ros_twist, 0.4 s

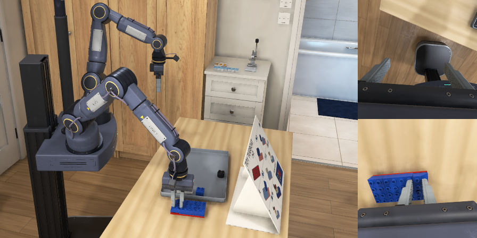R 460 -473 862, 0 0 -100, -98 17 0, 18. L 375 234 1069, 0 0 -100, 0 -100 0, 110. Camera 413 -1752 1798, 3 91 -42, 100 -2 2

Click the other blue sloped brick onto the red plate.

right_twist: {linear: {x: 0.000, y: -0.001, z: 0.016}, angular: {x: 0.00, y: 0.00, z: 0.00}}
right_gripper: {position: 0.000}
left_twist: {linear: {x: 0.000, y: 0.000, z: 0.000}, angular: {x: 0.00, y: 0.00, z: 0.00}}
left_gripper: {position: 0.110}
